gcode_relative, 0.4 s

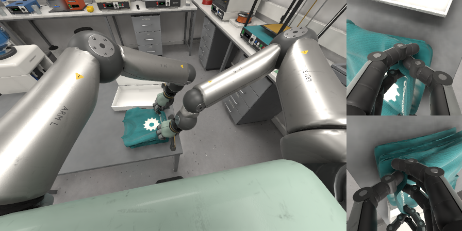R 395 -6 880, 26 38 -89, -5 92 38, 1, tips 0 -10 143, 23 -8 141, 0 9 148, -23 -2 146. L 557 -5 883, 15 39 -91, 2 -92 -39, 1, tips 0 6 143, 23 11 141, 0 -13 148, -23 0 145. Base. Head -10 55. Camera 126 -14 1427, 56 -10 -82, -17 -98 0

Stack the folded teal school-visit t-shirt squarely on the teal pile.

T1 G91 G1 X0.1 Y-17.0 Z-11.0 A0.6 B-0.1 C0.1 S0.0
T2 G91 G1 X0.7 Y-16.9 Z-11.2 A0.6 B-0.4 C0.0 S0.0
